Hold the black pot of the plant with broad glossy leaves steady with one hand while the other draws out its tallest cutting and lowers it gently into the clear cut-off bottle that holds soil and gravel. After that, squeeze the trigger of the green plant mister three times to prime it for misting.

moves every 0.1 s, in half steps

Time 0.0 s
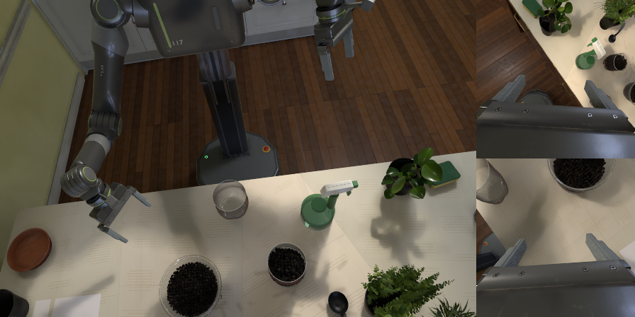C559 R398725330538590479454499411110e366704409 L548667409521591465442484420110e586608482

R498498503 L501498506
L508508499498502499500e512528491
L519524489497502495500e515534487
L533544480492502491500e513534490
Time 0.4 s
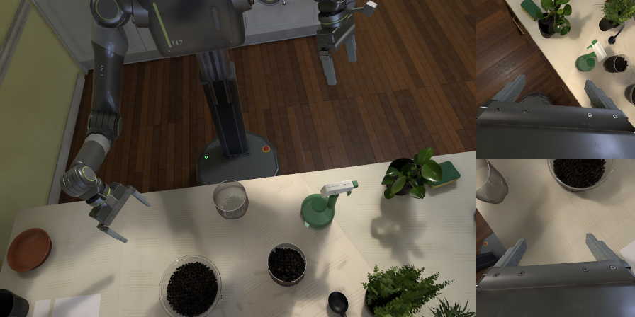C559 R397725330538590479454499411110e366704409 L551671407523590463440483422110e588612480

L547560476488502486500e521572489
L547562479488502483500e535640484
L539554482490500484500e530674485
L534550483490498487500
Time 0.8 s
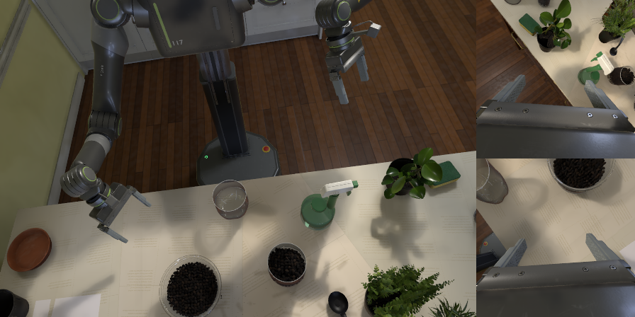C559 R398725330538590479454499411110e366704409 L560684401532584456438484423110e593637477

L532556482490498484500
L534566479488498480500
L538576477484498478500
L540580478484498478500
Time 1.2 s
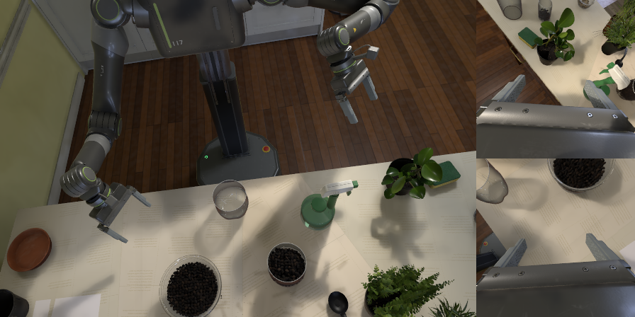C559 R397725330538590479454499411110e366705409 L568700395544574449436485424110e588674479

L540582478486496476500
L540582475487494475500
R499500502 L538582474487494475500
L534584473488496473500
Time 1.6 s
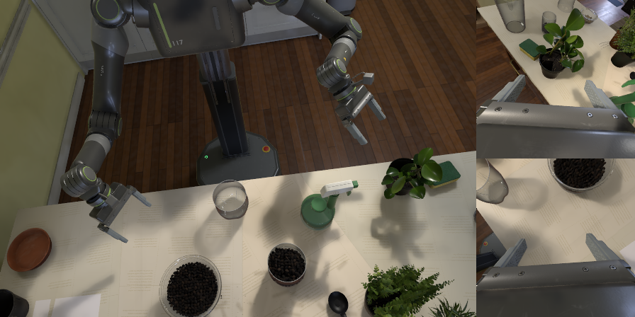C559 R398725330538590479454499411110e366705409 L577719389558560445437490423110e569704486

L531584471487494472500
L528584471487494472500
L525582471488496473500
L523580470490496474500
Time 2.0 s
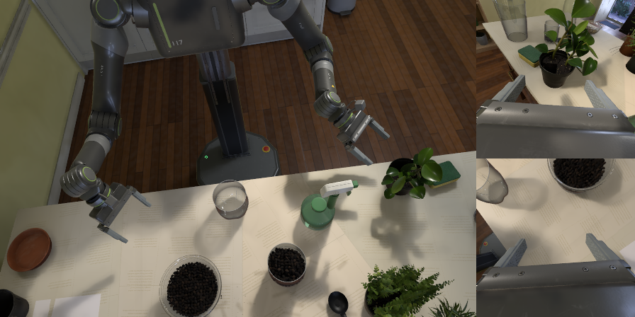C559 R397725330538590479454499411110e366705409 L584738383571542443439496421110e547720488

L520570475492496478500
L515556481494498482500
L508536486494500488500
L502514494
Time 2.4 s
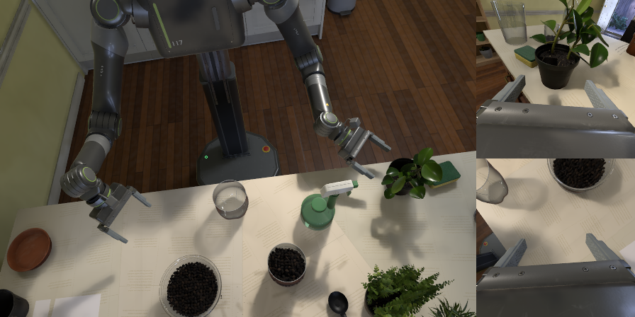C559 R397726330538590479454499411110e366705409 L587749379576531443440500420110e538725483

hold
L500496503500500500500
hold
L505502497
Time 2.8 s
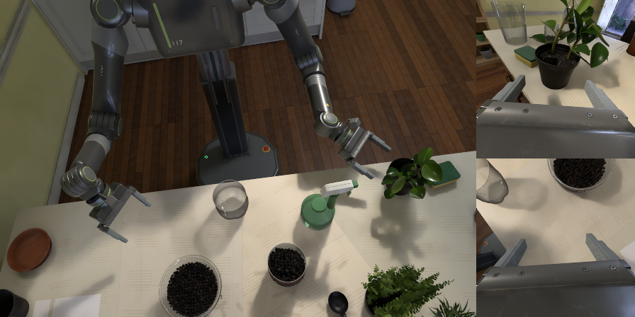C559 R397726330538590479454499411110e366705409 L587748379576531443440500420110e538725483

L515508487
L528514477
L538518471
L541516471502498501500
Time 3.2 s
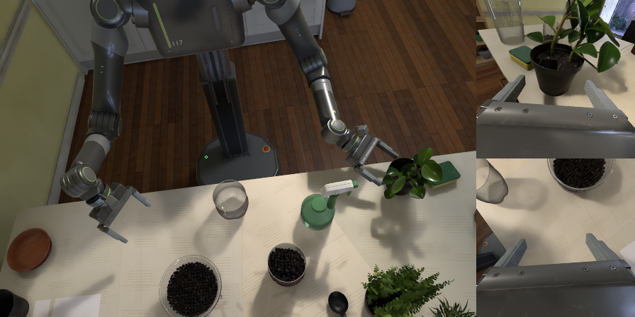C559 R397726330538590479454499411110e366705409 L594752373576531443440500420110e541724478

L537508476
L533502477500500500500
L532500479
L529498479
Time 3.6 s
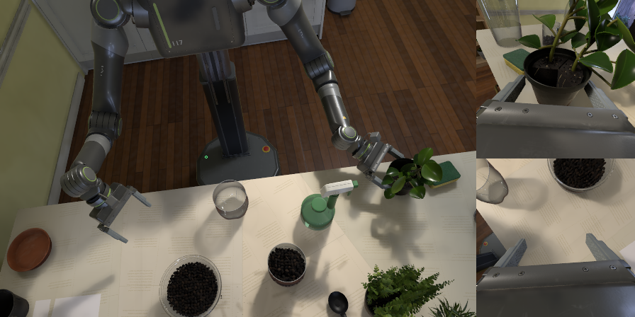C559 R398725330538590479454499411110e366705409 L602753367576531443440500420110e545722470

L529496479
L521498486
hold
hold
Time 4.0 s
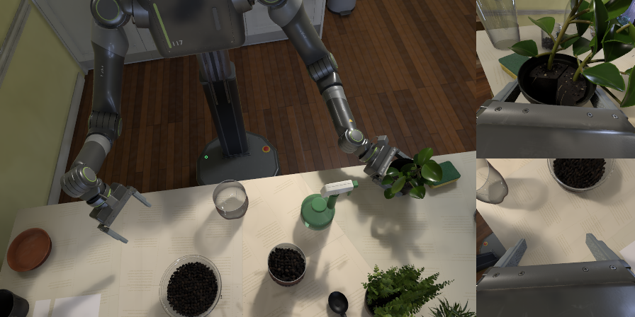C559 R398726330538590479454499411110e366705409 L606753365576531443440500420110e548720466

L498496503500500500497
hold
hold
L499498502500500500497
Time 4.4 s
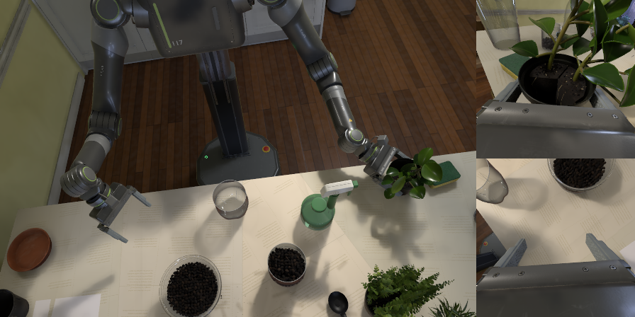C559 R397726330538590479454499411110e366705409 L606753365576531443440500420104e548720466

hold
L499498502500500500497
hold
L499496502498500499497
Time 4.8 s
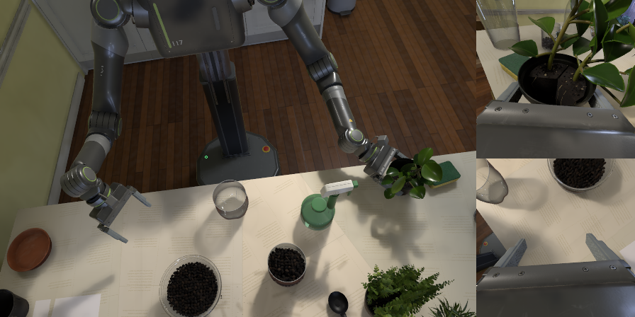C559 R397726330538590479454499411110e366705409 L606753365576531443440500420098e548720466

hold
L498498503500500500497
hold
L498498503500500500497
L499498502500500500497
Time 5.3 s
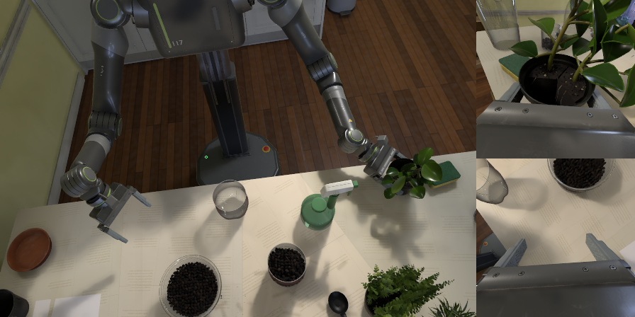C559 R397726330538590479454499411110e366705409 L606753365576531443440500420096e548720466

L499498502500500500497
hold
L499498502500500500497
hold
L499498502500500500497
hold
L498498503500500500497
hold
R509490505500496497460 L499488502
R528476507498490493460 L499468502500500500497
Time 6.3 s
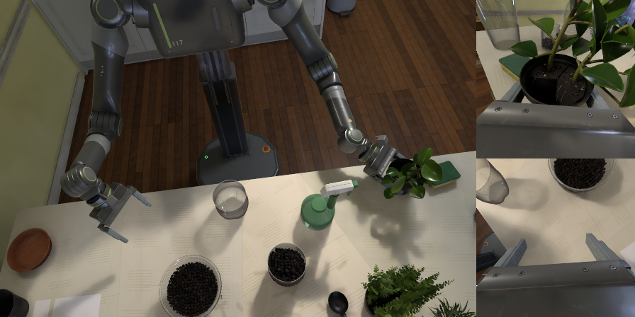C559 R398725330539590480455499411110e366704408 L605753365576531444440500420093e548720466

R549458508497484490460 L496446502500502500500
R570444511495478486500 L489434504500506500500
R580436514495476483500 L472428506498514499500
R583432514495474483460 L451424507498524499500
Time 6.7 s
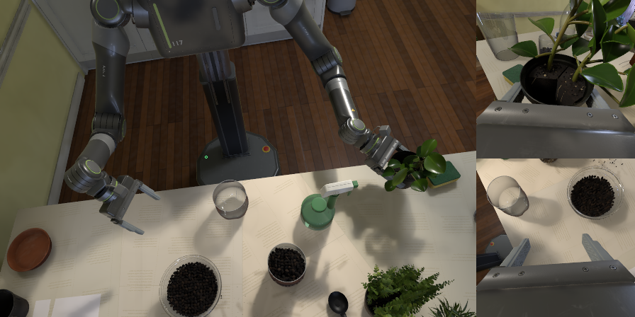C559 R413714332550585484469500405089e372702404 L603740365573531439436500423093e552718471

R583430514495472483460 L435422508498530499497
R582432516495472483460 L429422506498532499500
R582432516495474483472 L426424503498532499500
R582432516495474483500 L425426502500532500500
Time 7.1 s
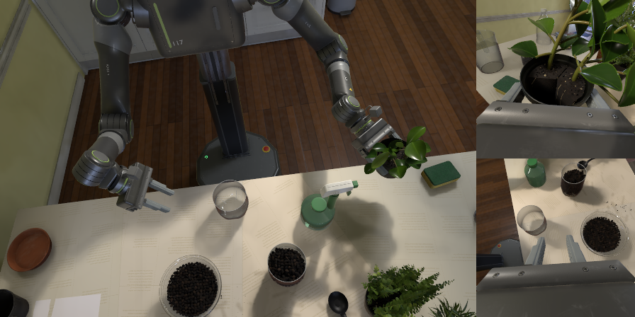C559 R432699335562578492490499401032e382697398 L588724366557531424420500440092e558714481

R583430517494472482500 L420428498500532500500
R582430518495472481500 L417432496500532500500
R579430519496474482500 L414436493500532500500
R579430519495474483500 L411440491500532500500
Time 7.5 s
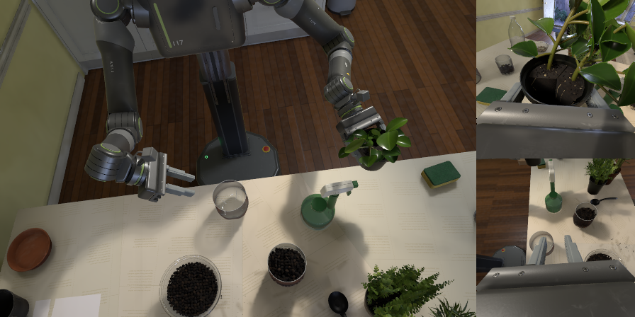C559 R451684338572569504510495401032e393690392 L570709365538532413408500461092e563710483

R581430520494472482500 L407442489499532502500
R578430520494474482500 L407444489497532500500
R577430522495474483500 L406446490498532499500
R577430522495474483500 L405446492498532499500
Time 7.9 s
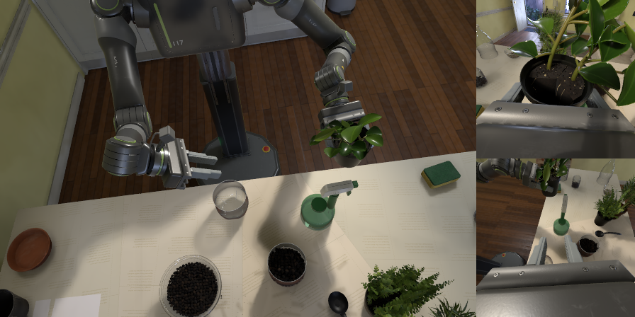C559 R469669342578560517530488405032e404679388 L550698362516531406401501484092e563710478

R578430523494474482500 L407446493497530500500
R577430525494474482500 L408444491499530502500
R574430525494476482500 L409444493500532500500
R573432524494476482500 L411446494502532501500
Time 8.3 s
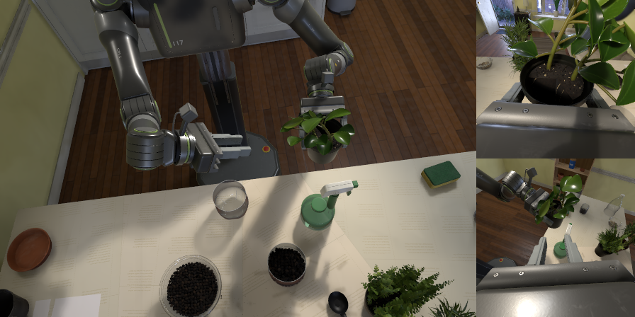C559 R487653346581550531546479414032e415666385 L530686360494531405400501507092e559712466

R564440525495478483500 L422454495502528501500
R550452521497484488500 L438462498500522500500
R530468516498490493500 L459474501498514499500
R510484510 L480486502
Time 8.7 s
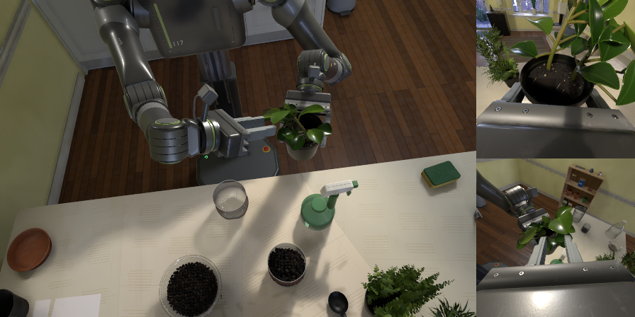C559 R499643350580544540555473421032e422653385 L517679359478532408403501523092e555712455

R498496506498500499500
L498496503499500502500
hold
hold
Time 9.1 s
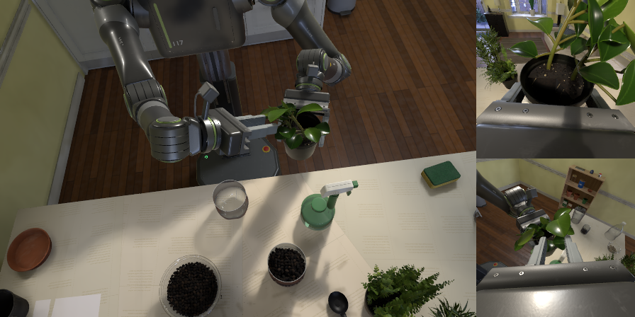C559 R499643350580544540555472421032e422653385 L517678359477531408403500524092e556712454

hold
L498498503
R494498508 L496498505
R491496508 L495496506
hold
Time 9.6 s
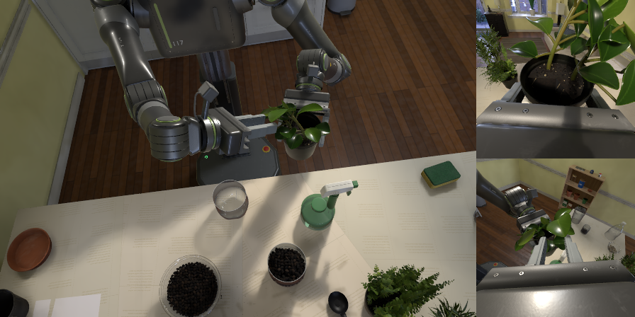C559 R499643351580544540555472421032e422654385 L517678359477531408403500524092e555713455

hold
hold
R510506510
R522512517
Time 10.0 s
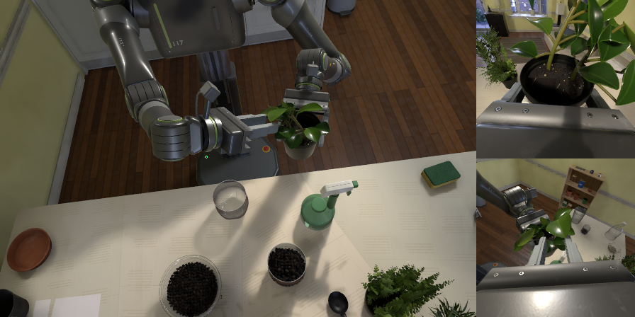C559 R501644351580544540555472421032e423654385 L517678359477531408403500524092e555712455

R528514522
R530514521
R528516519
R525516520
